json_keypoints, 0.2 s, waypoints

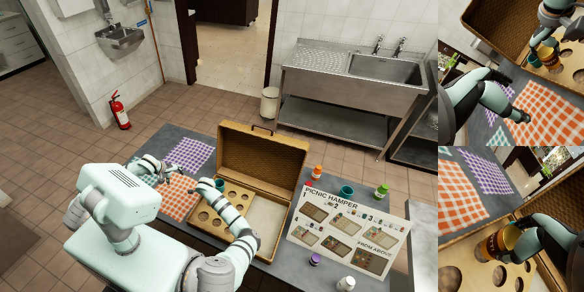R 479 34 930, 1 -1 -100, 96 28 0, 48, tips 13 10 104, 18 70 105, 4 70 105. L 420 193 1031, 0 -1 -100, -95 30 -1, 72, tips 13 3 104, 18 -82 106, 4 -82 105. Base. Camera -109 -356 1944, 63 34 -70, 44 -90 -5
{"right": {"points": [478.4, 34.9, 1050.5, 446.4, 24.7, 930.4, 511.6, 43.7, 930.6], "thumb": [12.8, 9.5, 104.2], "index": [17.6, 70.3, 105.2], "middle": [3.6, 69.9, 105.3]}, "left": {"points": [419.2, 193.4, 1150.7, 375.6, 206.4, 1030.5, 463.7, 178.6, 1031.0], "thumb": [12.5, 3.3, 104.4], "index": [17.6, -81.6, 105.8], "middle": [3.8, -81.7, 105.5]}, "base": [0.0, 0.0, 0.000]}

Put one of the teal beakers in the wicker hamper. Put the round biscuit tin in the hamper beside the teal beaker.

{"right": {"points": [477.8, 33.4, 1026.9, 453.3, 25.8, 906.7, 504.2, 40.7, 907.1], "thumb": [15.6, 44.5, 94.2], "index": [17.6, 46.0, 100.3], "middle": [4.3, 56.9, 102.3]}, "left": {"points": [419.5, 192.8, 1150.5, 375.8, 206.0, 1030.3, 463.7, 178.3, 1030.7], "thumb": [12.4, 3.2, 104.4], "index": [17.6, -82.1, 105.7], "middle": [3.9, -81.6, 105.5]}}
